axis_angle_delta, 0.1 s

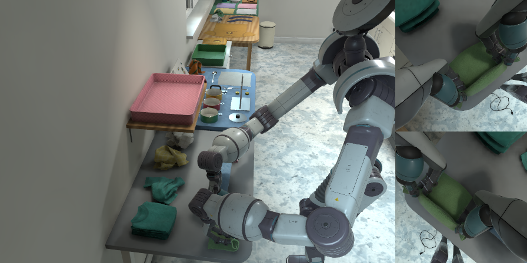R 474 224 779, -79 -1 -61, 60 18 -78, 0, tips 23 41 155, 30 63 155, 5 57 153. L 471 385 777, -79 -1 -61, -61 17 78, 0, tips 23 -43 154, 32 -64 155, 6 -62 152. Base. Camera 456 1285 1892, 13 -82 -56, -99 -15 -1

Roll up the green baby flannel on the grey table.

right position: 0.3 -0.1 0.0; rotation: 0.08 1.00 -0.01 2.4; thumb: 0.2 4.0 -1.6; index: -0.1 -2.3 -1.0; middle: 0.2 -0.7 -0.4
left position: 0.2 0.1 0.0; rotation: 0.11 0.99 0.05 2.4; thumb: 0.2 -3.6 -1.5; index: -0.3 2.1 -1.0; middle: 0.1 0.6 -0.3
base: 0.0 0.0 0.0
